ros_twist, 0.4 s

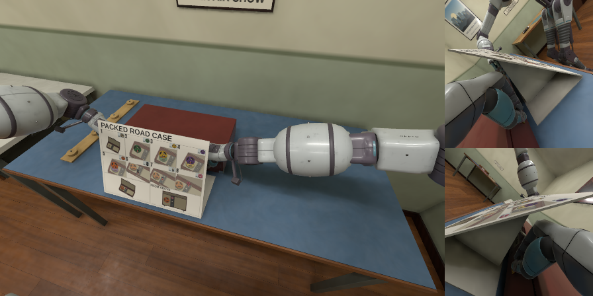R 591 217 86, 22 37 -90, 3 92 38, 0, tips 23 41 153, 26 62 153, 9 56 78. L 589 566 85, 18 -20 -96, 20 96 -17, 0, tips 24 -44 154, 25 -67 153, 9 -56 79. Base. Head 15 48. Camera 183 21 661, 65 17 -74, 25 -97 0

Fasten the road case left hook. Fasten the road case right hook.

right_twist: {linear: {x: 0.002, y: 0.006, z: 0.001}, angular: {x: 0.00, y: 0.00, z: 0.00}}
right_gripper: {position: 0.000}
right_thumb: {thumb_x: -0.003, thumb_y: -0.015, thumb_z: -0.001}
right_index: {index_x: -0.003, index_y: 0.016, index_z: 0.000}
right_middle: {middle_x: 0.000, middle_y: 0.000, middle_z: 0.003}
left_twist: {linear: {x: -0.002, y: -0.007, z: 0.003}, angular: {x: 0.00, y: 0.00, z: 0.00}}
left_gripper: {position: 0.000}
left_thumb: {thumb_x: 0.000, thumb_y: 0.013, thumb_z: -0.002}
left_index: {index_x: -0.001, index_y: -0.013, index_z: -0.001}
left_middle: {middle_x: 0.000, middle_y: 0.000, middle_z: 0.000}
cmd_vel: {linear: {x: 0.000, y: 0.000}, angular: {z: 0.000}}
head: {pan: 0.00, tilt: 0.00}
